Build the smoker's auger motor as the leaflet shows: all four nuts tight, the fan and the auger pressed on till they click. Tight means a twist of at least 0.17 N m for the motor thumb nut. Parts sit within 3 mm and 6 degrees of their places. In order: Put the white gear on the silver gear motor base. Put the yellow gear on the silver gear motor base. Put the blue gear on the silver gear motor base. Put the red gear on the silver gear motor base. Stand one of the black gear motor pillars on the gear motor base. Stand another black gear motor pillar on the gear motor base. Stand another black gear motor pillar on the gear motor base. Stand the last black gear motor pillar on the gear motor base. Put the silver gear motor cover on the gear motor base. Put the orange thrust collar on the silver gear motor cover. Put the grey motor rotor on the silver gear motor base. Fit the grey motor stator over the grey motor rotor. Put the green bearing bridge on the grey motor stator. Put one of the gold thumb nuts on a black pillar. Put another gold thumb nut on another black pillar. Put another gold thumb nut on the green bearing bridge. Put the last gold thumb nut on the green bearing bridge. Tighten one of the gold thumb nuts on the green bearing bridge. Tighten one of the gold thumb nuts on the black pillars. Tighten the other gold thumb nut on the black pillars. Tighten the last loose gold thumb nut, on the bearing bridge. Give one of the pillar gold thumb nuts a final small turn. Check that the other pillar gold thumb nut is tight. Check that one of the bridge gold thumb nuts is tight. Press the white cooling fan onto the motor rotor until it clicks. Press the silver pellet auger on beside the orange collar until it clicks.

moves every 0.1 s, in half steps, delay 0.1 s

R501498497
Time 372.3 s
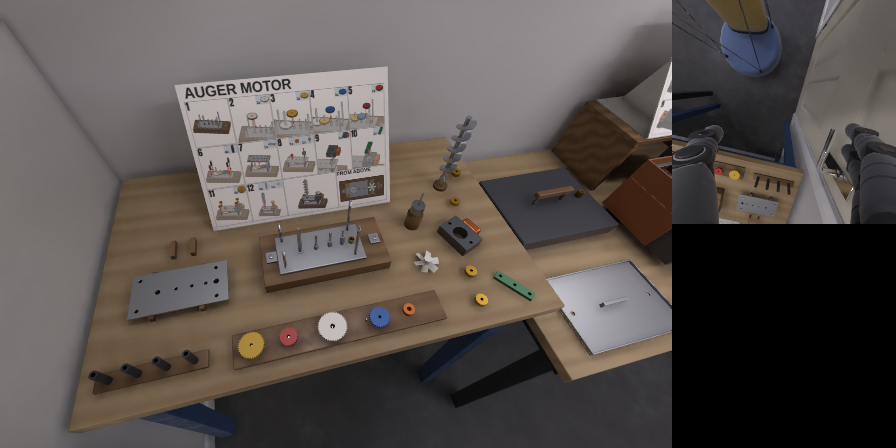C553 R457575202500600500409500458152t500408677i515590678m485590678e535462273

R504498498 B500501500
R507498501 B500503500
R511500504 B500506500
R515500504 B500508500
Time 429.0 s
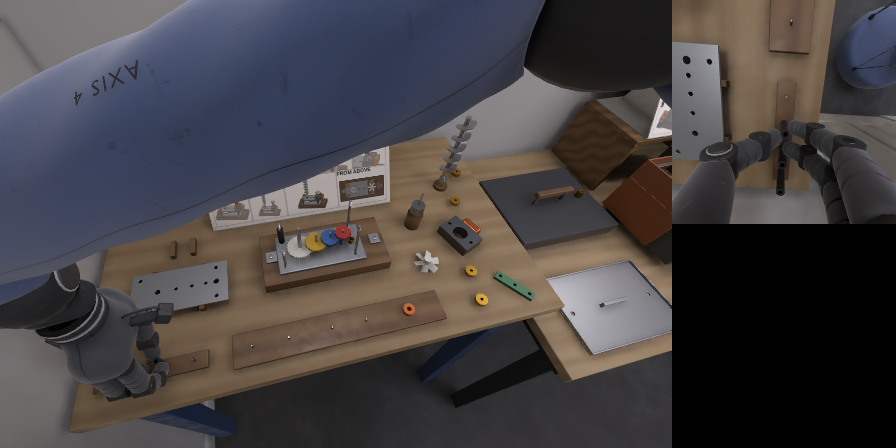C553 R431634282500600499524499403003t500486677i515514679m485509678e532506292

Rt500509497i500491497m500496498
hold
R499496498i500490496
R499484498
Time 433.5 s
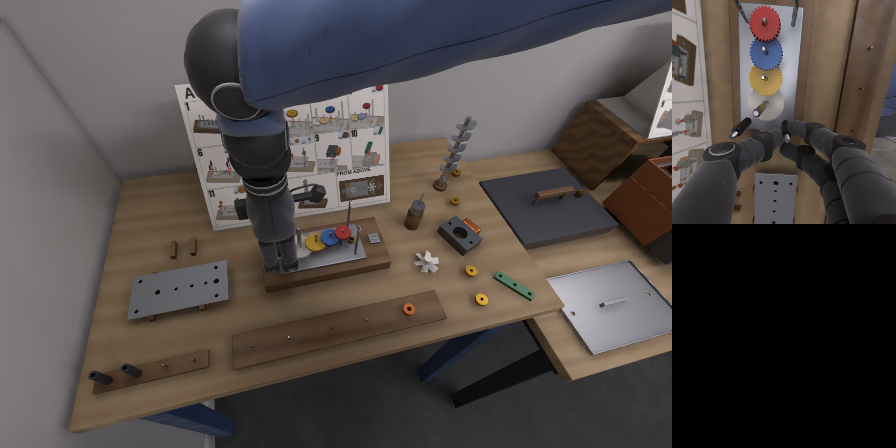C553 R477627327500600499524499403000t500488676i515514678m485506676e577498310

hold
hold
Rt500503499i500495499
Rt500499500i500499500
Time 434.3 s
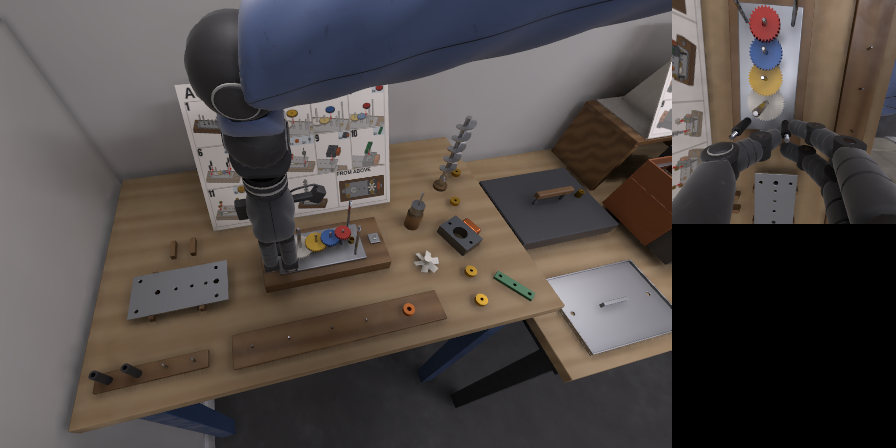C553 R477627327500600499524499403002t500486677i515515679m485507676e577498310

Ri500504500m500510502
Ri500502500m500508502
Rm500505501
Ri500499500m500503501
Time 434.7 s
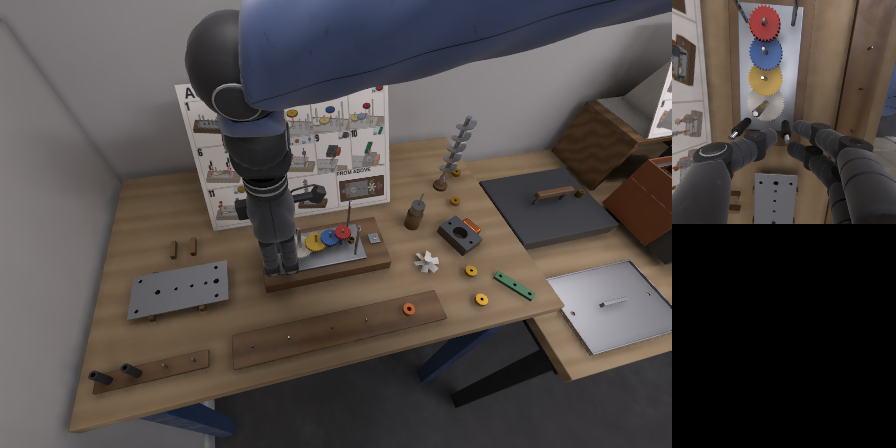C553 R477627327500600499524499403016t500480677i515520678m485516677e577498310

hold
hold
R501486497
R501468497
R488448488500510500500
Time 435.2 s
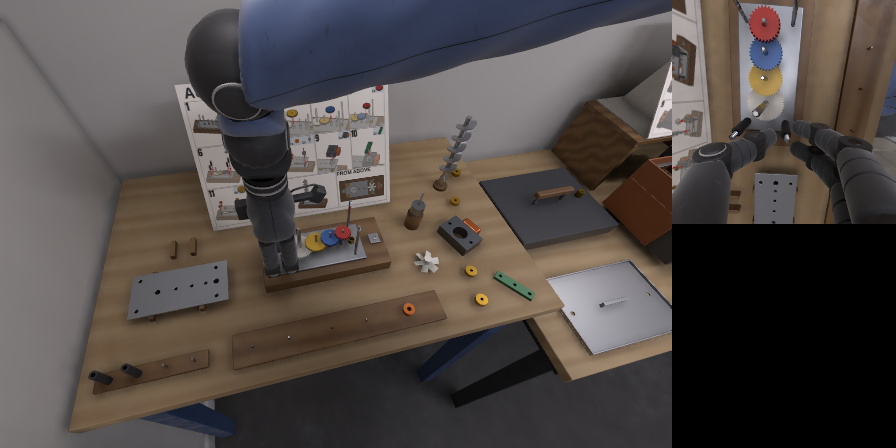C553 R477626327500600499524499403018t500479677i515520678m485519678e577497310

R471434474500526500500
R452440458500544500500e464484488
R441464448499560498500e450496486
R437484443499568498500e436496481
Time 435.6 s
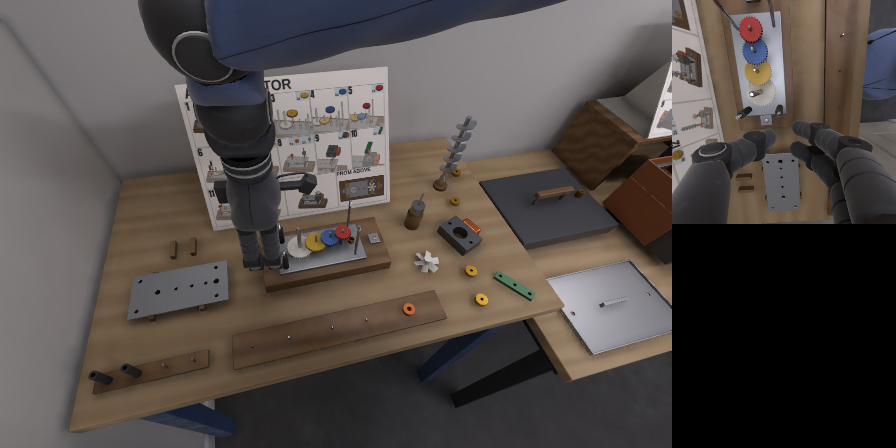C553 R472614323499600500506500400018t500479677i515519678m485519678e575492308

R441494448499572498500e443502482
R446496450500574500500e445500481
R452500452500574500500e450500481
R453498453500574500500e451516485
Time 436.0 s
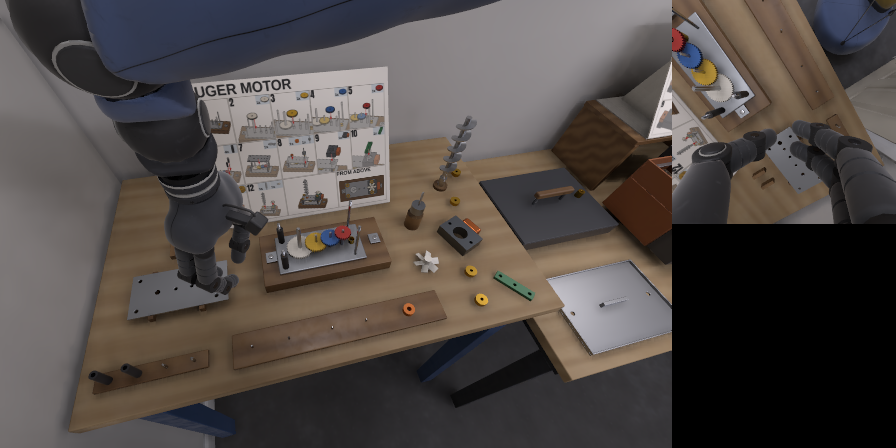C553 R459613312500600499454499411018t500479677i515520678m485519678e563491304

R451500454500574500500e450510481
R451504454500576500500e447512480
R451502454500576500500e452510480
R453506453500574500500e450506477
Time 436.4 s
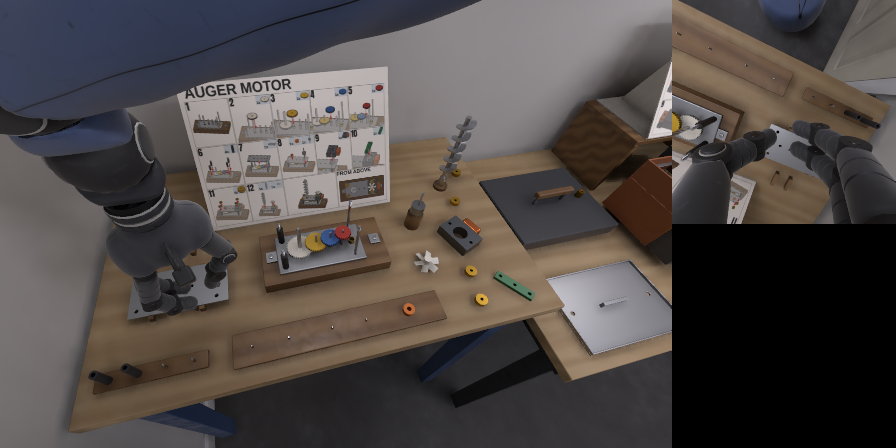C553 R448613303500600500414500449018t500479677i515520678m485519678e552492300

R453506453500574500500e451518478
R449508451500574500500e450518477
R446514450500574500500e443516471
R444518449503572501500e441530472
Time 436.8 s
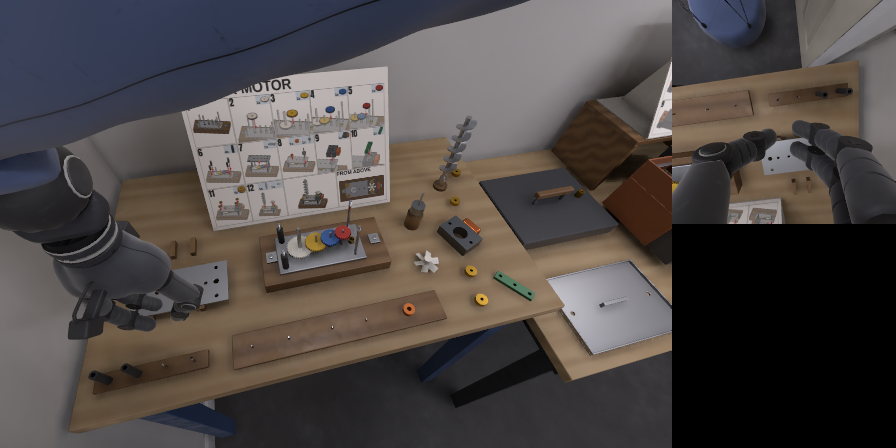C553 R438615293500600499400500503018t500479677i515520678m485519678e541494295

R440526446503570501500e442550474
R448530453500558500500
R464528468500538500500
R481520482501520502500
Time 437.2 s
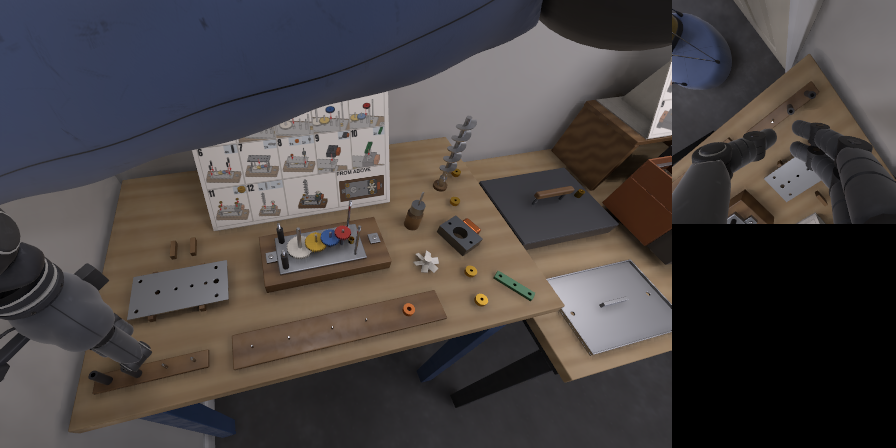C553 R426620283500600500414501551018t500479677i515520678m485519678e529502289

R493508490501508502500
hold
hold
hold
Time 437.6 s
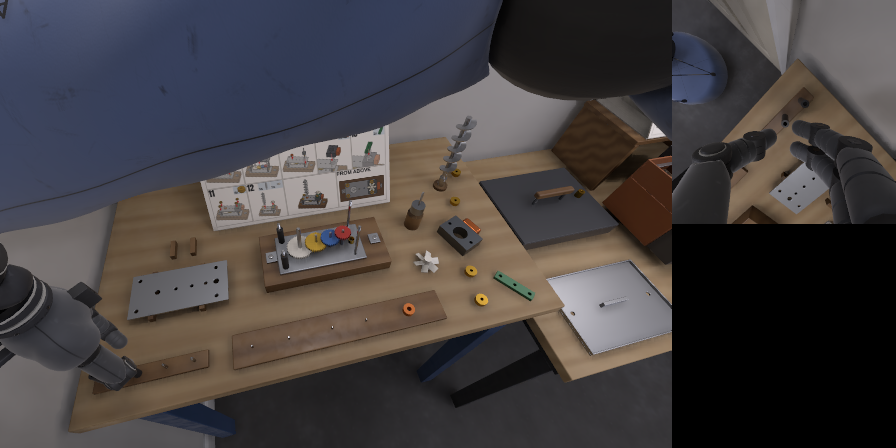C553 R423624280500600500419500559018t500479677i515520678m485519678e527505288

hold
hold
R502498499
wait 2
R499498498
hold
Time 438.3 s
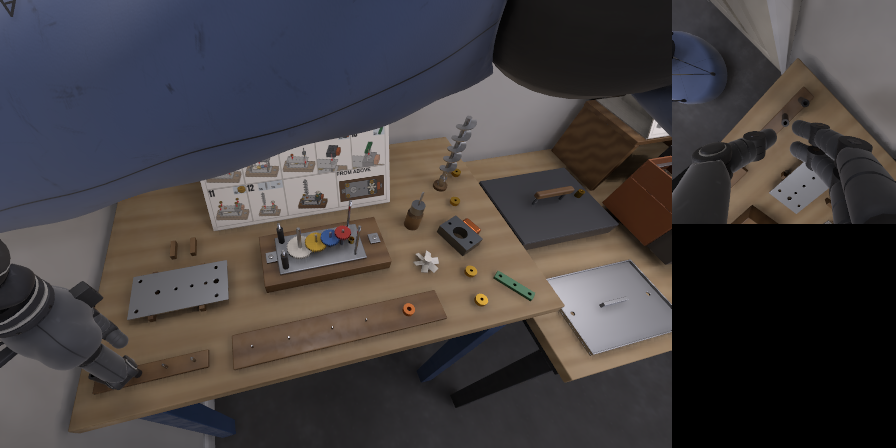C553 R423624281500600500419500559018t500479677i515520678m485519678e527505289

R499502498
R499516498
R499532498
R497540499
R497538499
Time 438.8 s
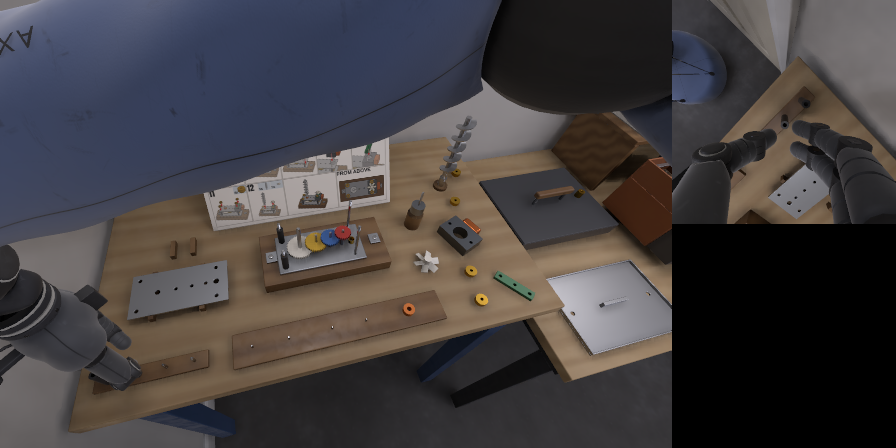C553 R423627281500600500419500559018t500479677i515520678m485519678e526508288

R498528496e491516495
R501512497e494506496
R501502497
hold
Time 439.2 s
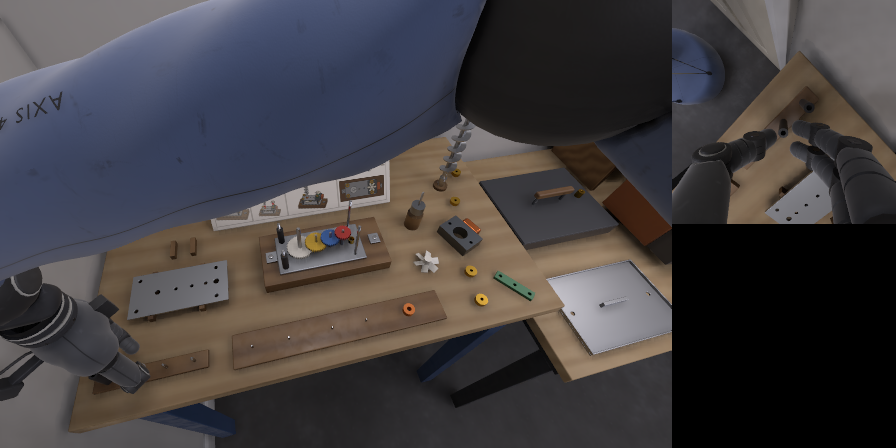C553 R423634281500600500419500558018t500479677i515520678m485519678e525511288

hold
hold
Rt500505500i500494500m500495500
hold
Rt500505500i500494500m500495500
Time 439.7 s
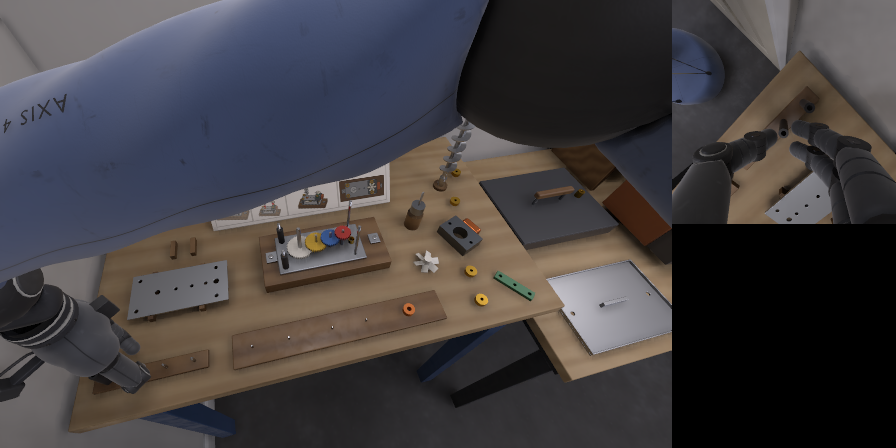C553 R423634281500600500419500559013t500481677i515517678m485517678e525511288

Rt500505500i500494500m500495500
Rt500505500i500494500m500495500
Rt500500499i500499500m500495500
Rt500499500i500500499m500495500
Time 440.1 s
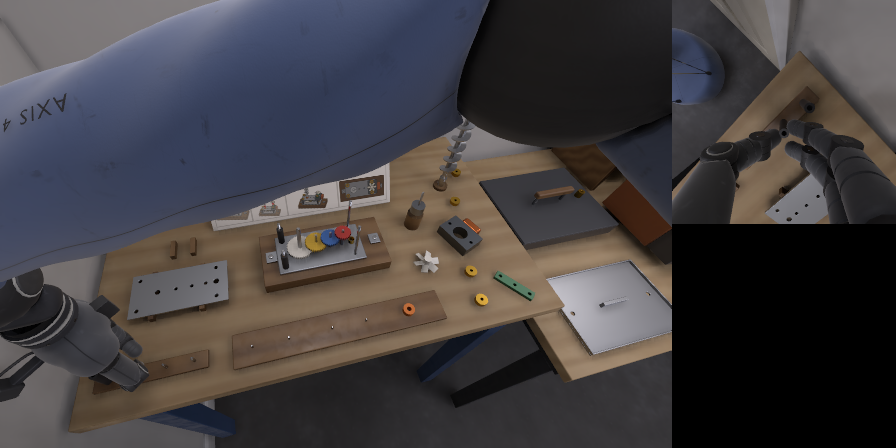C553 R423634281500600500419500559004t500486677i515513679m485511678e525511288

Rt500504498i500495498m500499499
Rt500508498i500493498m500498499
Rt500510497i500491497m500497498
R501496497
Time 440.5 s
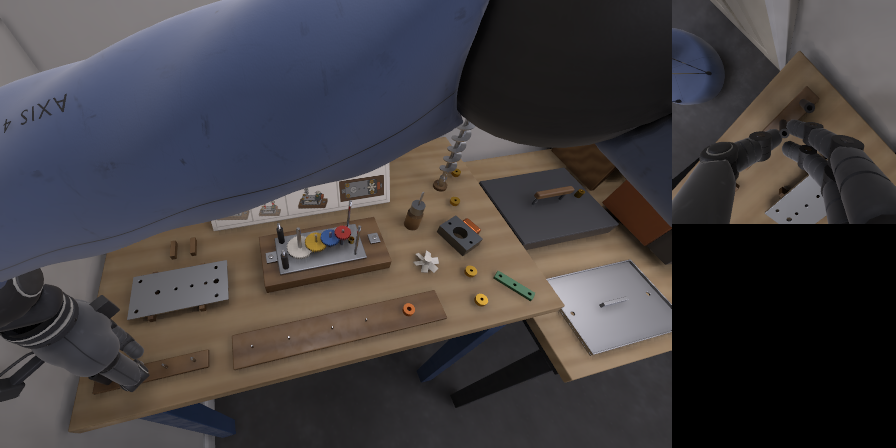C553 R423634281500600500419500559001t500487676i515513679m485508677e525511288

R501494497i500490496
R499482498
R499462498
R518442511
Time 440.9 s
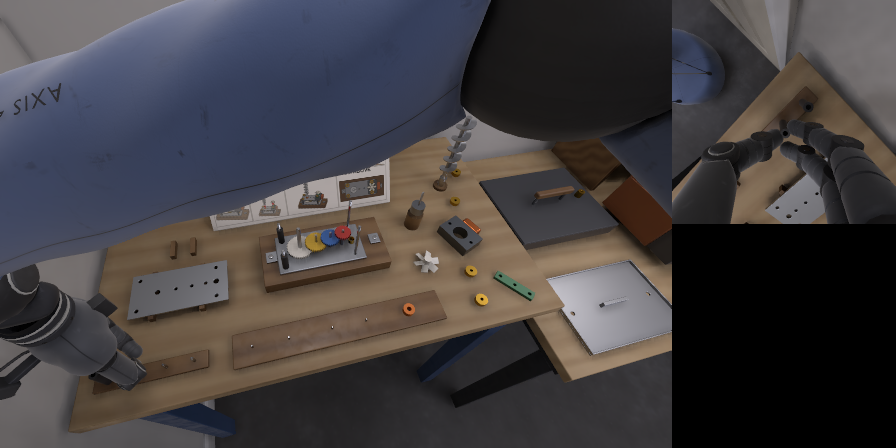C553 R422632281500600500419500559000t500488676i515513679m485506676e526511288

R549428535
R573426559e573428535
R589432571e581418533
R596440577e589438536
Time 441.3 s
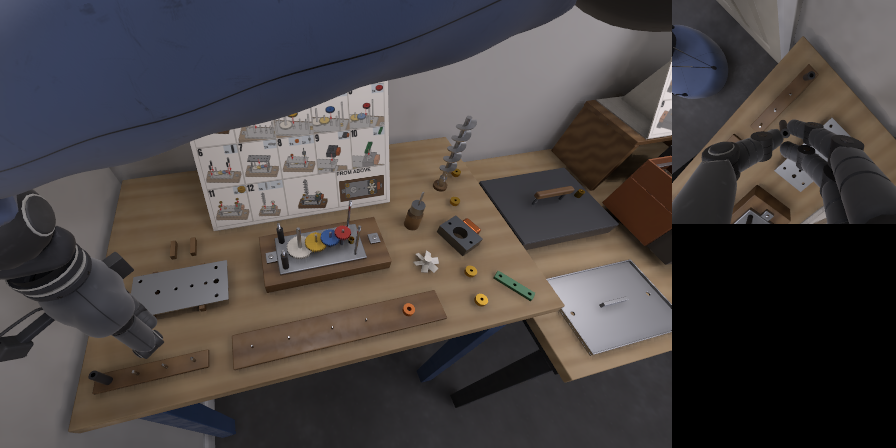C553 R434617290499600501419499558000t500488676i515513679m485506676e536499293

R597450579e594462538
R597456579e593470535
R598458581e591474531
R598460581e591476527
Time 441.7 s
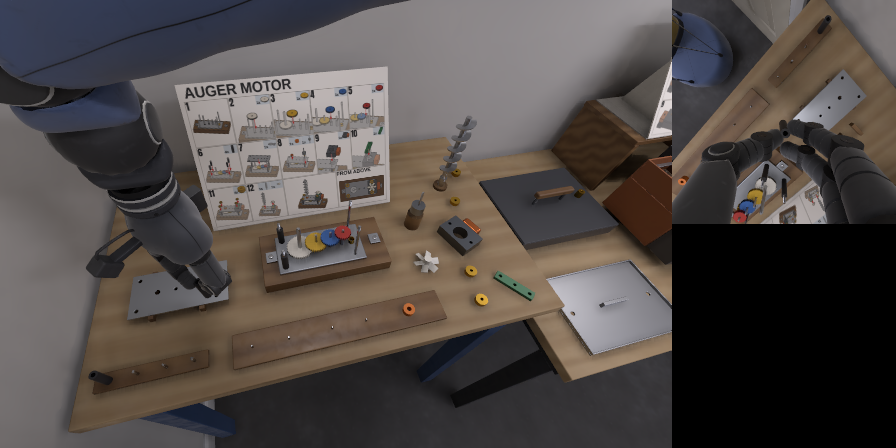C553 R455607307499600500419499558000t500488676i515513679m485506676e557488301

R598466581e589478521
R597468579e585482518
R600472580e584488517
R601476582e583490513
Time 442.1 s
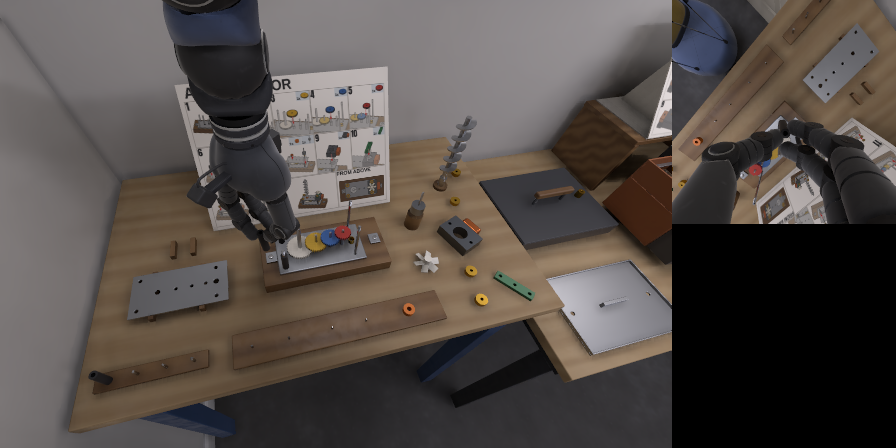C553 R477600325499600500419499558000t500488676i515513679m485506676e578482306

R601482582e579494510
R600490580e574498508
R598498581e570504508
R583506568e553510506
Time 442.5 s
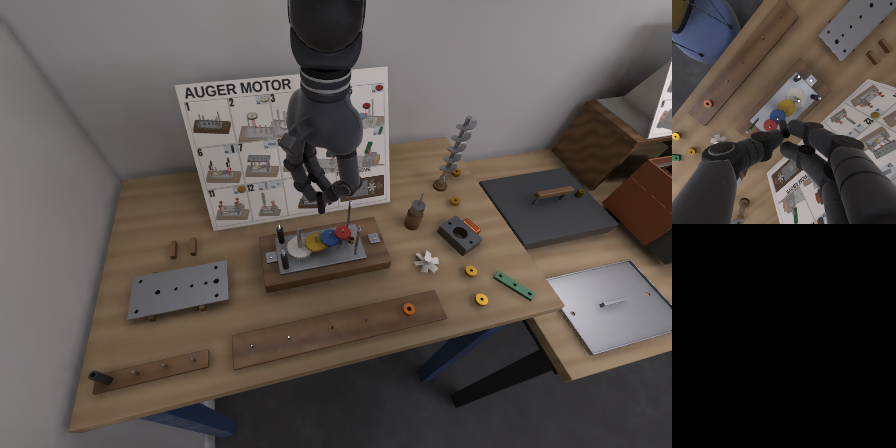C553 R499598343499600500419500558000t500488676i515513679m485506676e597480309

R556516545e531514506
R529518520e511516506
R509506505
R499498498
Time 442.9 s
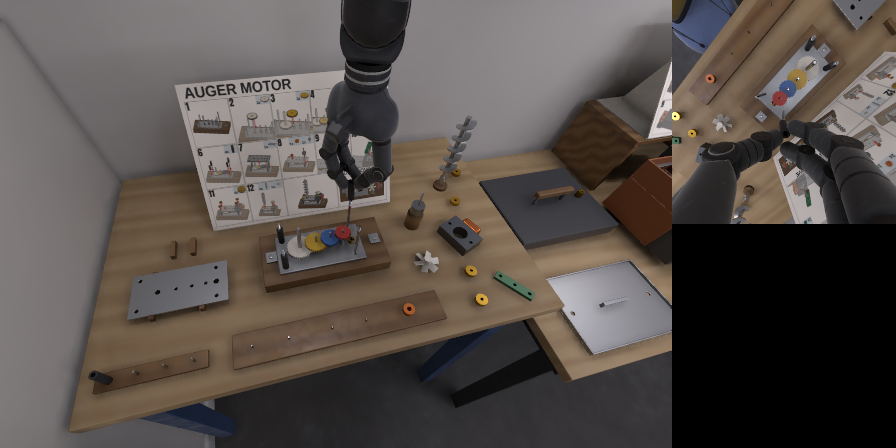C553 R511601352500600499419500559000t500488676i515513679m485506676e606481310

hold
hold
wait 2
R498496496
hold
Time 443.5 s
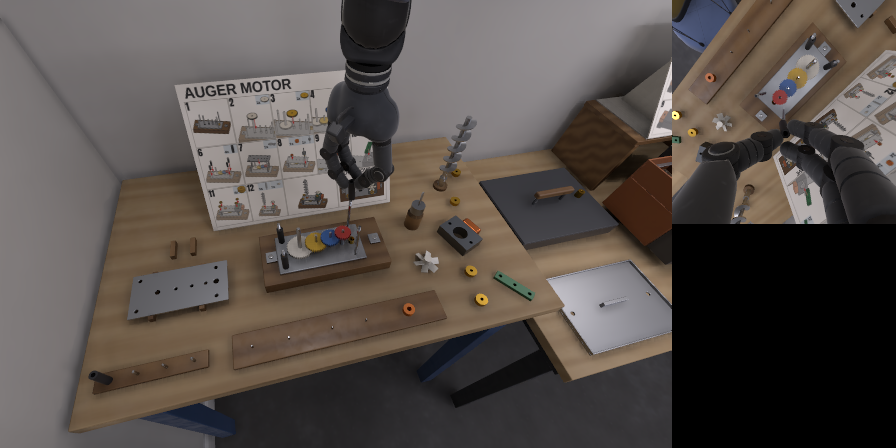C553 R511601352500600500419500559000t500488676i515513679m485506676e606481310

R498496495
hold
hold
R499498498t500506498i500489496
R497500499
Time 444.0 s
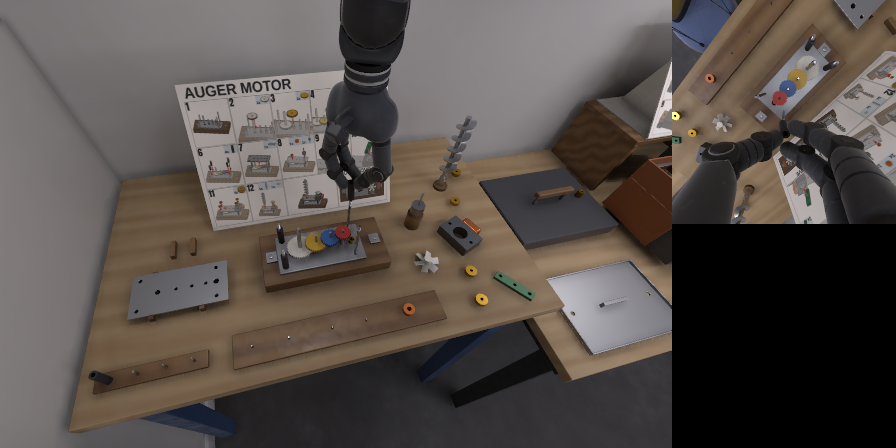C553 R510601352500600500419500559000t500488676i515513679m485506676e606481310

R497502499
R499506498
R498508496
R498508496
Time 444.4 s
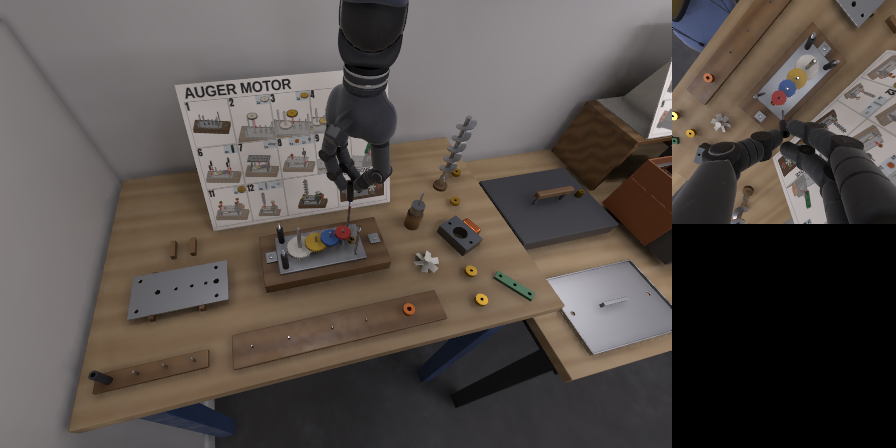C553 R510602353500600500419500559000t500487677i515513679m485506676e606482310

R498508496
R501508497
hold
hold
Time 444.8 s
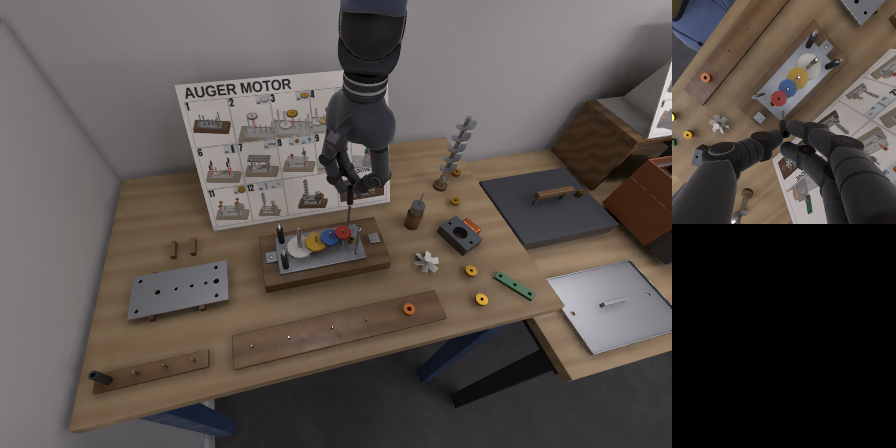C553 R510605352500600500419500559000t500487677i515513679m485506676e606484310

R498496496
hold
R498502496
R503518497
R505536498
R504548498
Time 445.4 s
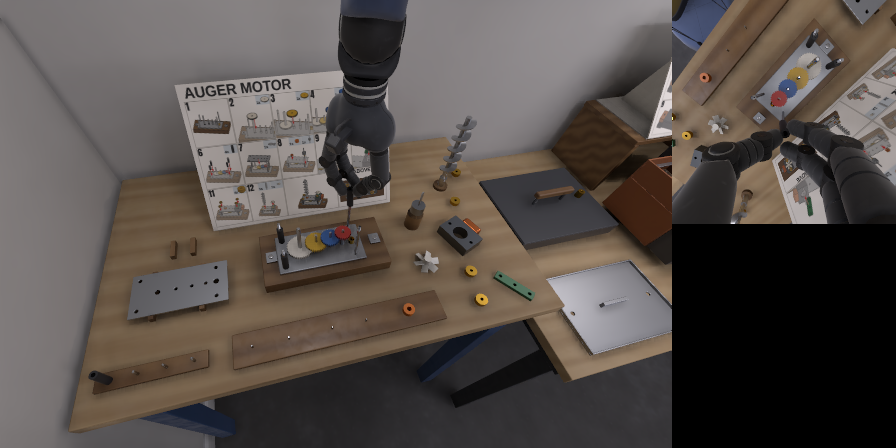C553 R511607352500600500419500559000t500487677i515513679m485506676e606485311

R501554497e491536509
R500558496e488536508
R498554496e488536508
R500548496e493536508
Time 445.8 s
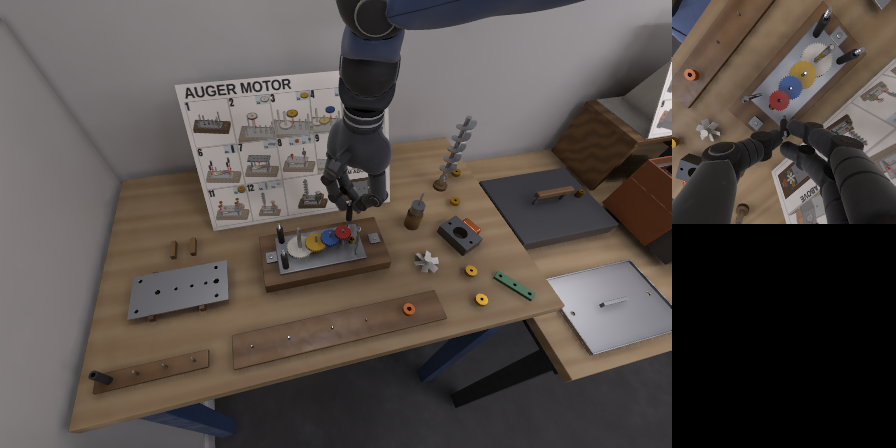C553 R511619352500600500419500558000t500487677i515513679m485506676e605492312

R498536496e492530506
R499518498e493518503
hold
R500498496
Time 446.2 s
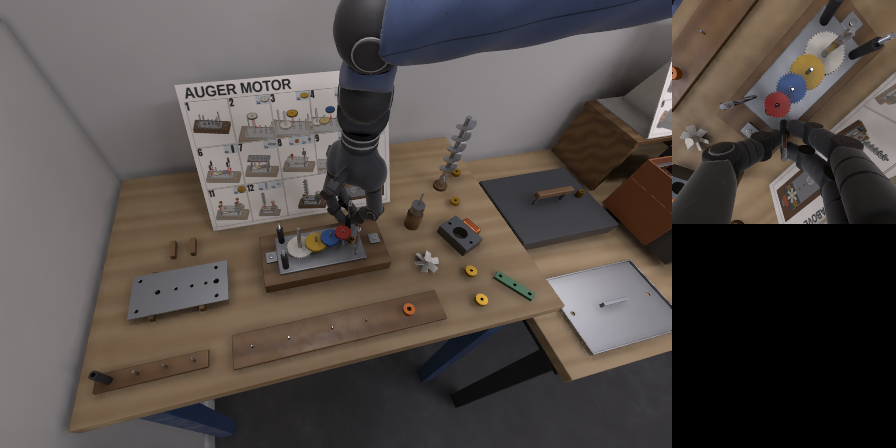C553 R511627352500600500419500559000t500487677i515512679m485506676e604496313

hold
Rt500504498i500493497
Rt500501500i500498500
R499496498t500499500i500501500m500501500
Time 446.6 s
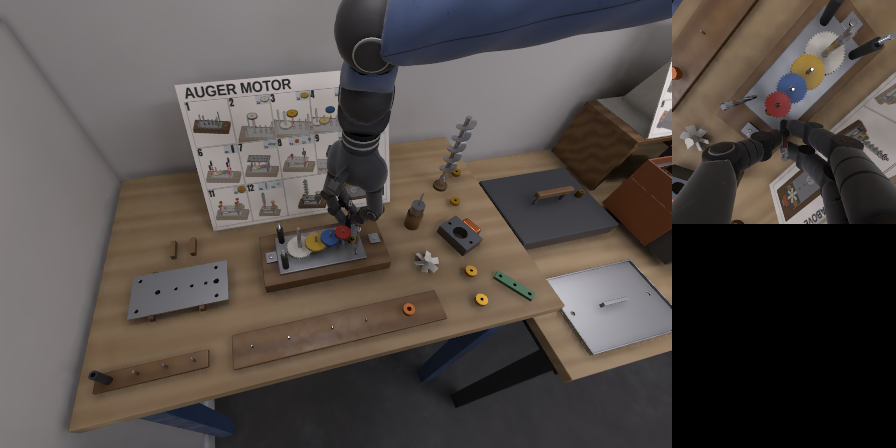C553 R511627352500600500419500559000t500487677i515513679m485506676e604496313

Rt500498500i500503500m500503500
R500490496t500496499i500504499m500504500
R500474496t500495500i500505500m500507501
R499448498t500493500i500506499m500510501
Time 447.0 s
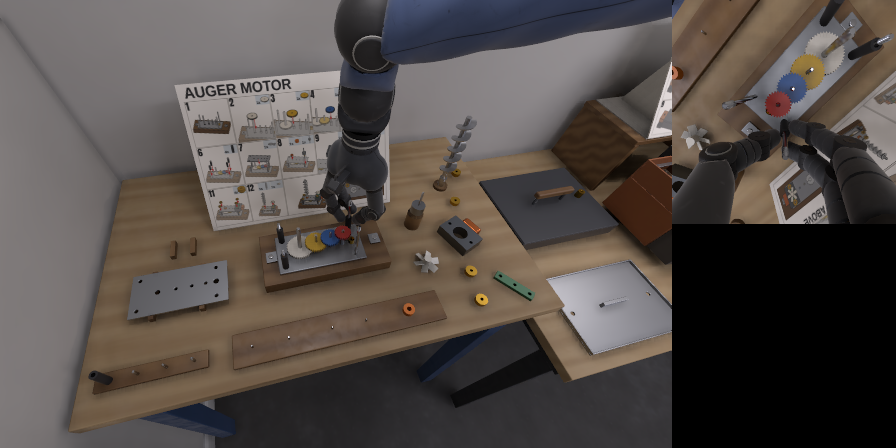C553 R511626352500600500419500558006t500484677i515516679m485509676e604496313

R499414498t500496500i500504499m500509501e507458490
R488396488500494500500i500501499e496444486
R454416462500478500500m500504501e467452486
R422450439499462498500e437468487
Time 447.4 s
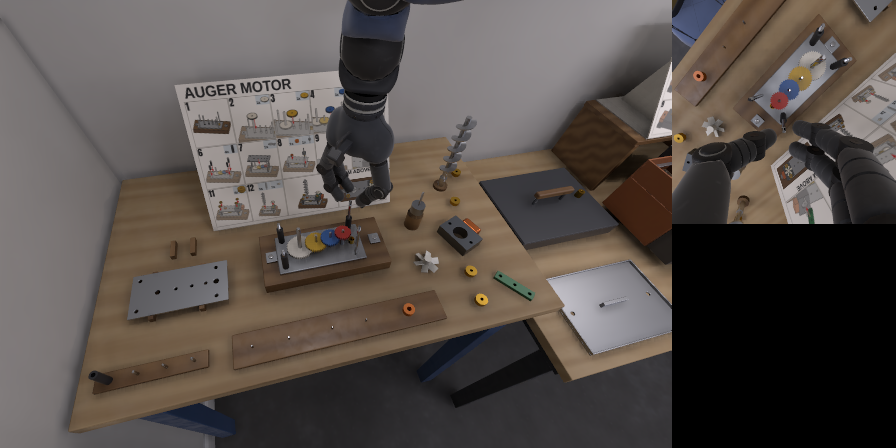C553 R509608351499600500417499555017t500479677i515520678m485518677e606487311

R406476428499450498500e419478486
R406490428500444500500
R411496430500440500500
R417498432500436500500e419488482
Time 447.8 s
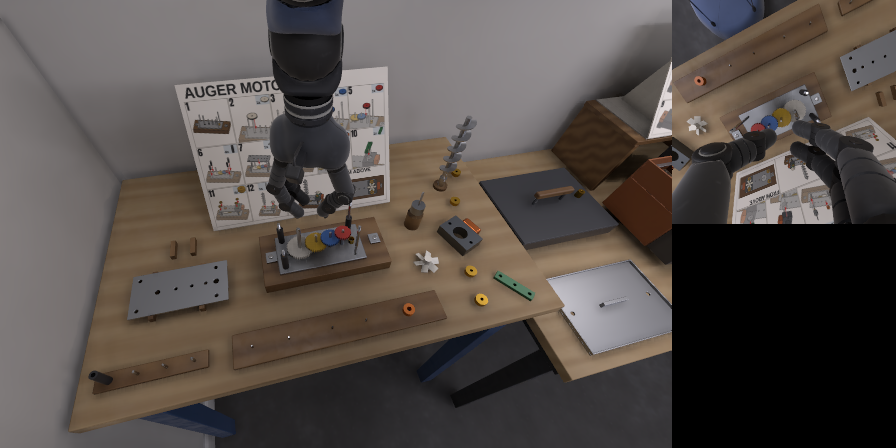C553 R490604337500600500402500520018t500479677i515520678m485519678e591480308

R419500433500434500500e418486478
R419502433500434500500e419492477
R420506435500434500500e420494475
R421508437501432502500e421492472
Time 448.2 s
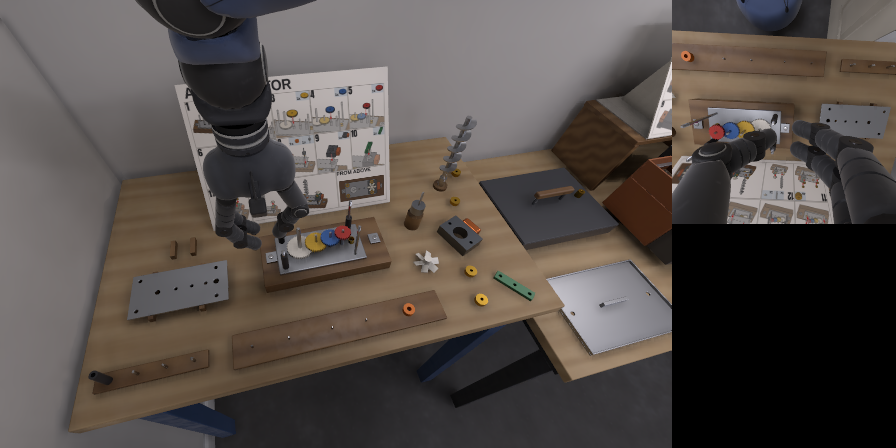C553 R472605323500600500404500471018t500479677i515520678m485519678e574476303

R423508441501432502500e422492469
R424508440500432500500e421494466
R424510438500432500500e419498462
R422510439501432502500e420498459
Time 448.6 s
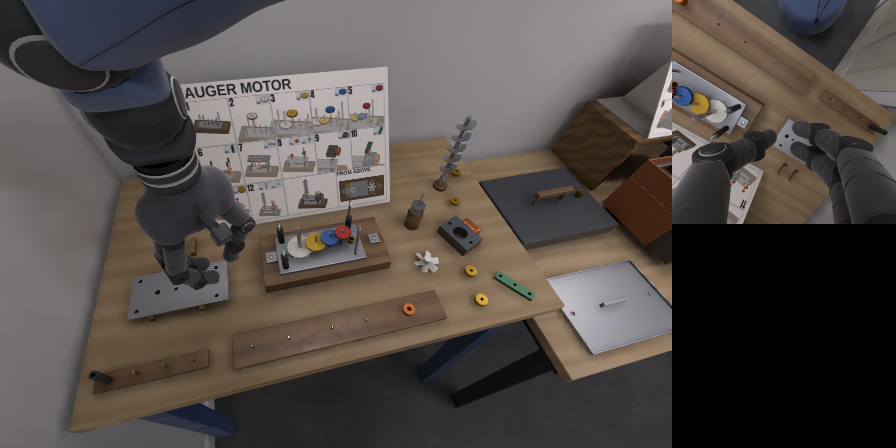C553 R455607310500600500431500427018t500479677i515520678m485519678e556474296

R422512439501432502500e418500456
R423514436500432500500e417504452
R420518435500434500500e415508448
R417520434501436502500e422528459
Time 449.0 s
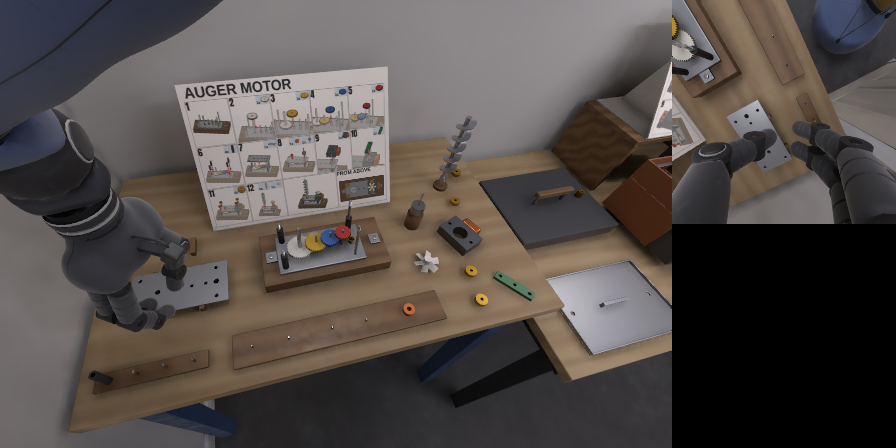C553 R438610298500600500476500403018t500479677i515520678m485519678e539472286

R415522433501438502500e430556472
R415526433501442502500e428570471
R415532433500446500500e427574465
R421536437501454502500e430578466
